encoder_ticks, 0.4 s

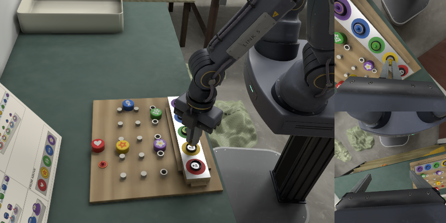R joints -14 7 27 107 -18 81 46, 312 -85 305, 0 0 -100, 0 100 0, 110. L joints -6 26 -29 115 -12 35 43, 389 323 72, 0 0 -100, -80 60 0, 8. Torso joints 528. Base. Camera 491 890 679, -4 -74 -67, -100 -2 7
1894,2124,2361,3266,1841,2971,2576,110,1978,2344,1724,3357,1915,2450,2534,8,528,0,0,2048

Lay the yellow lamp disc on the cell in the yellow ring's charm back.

1894,2123,2361,3267,1841,2971,2576,110,1993,2370,1730,3359,1922,2421,2529,7,528,0,0,2048
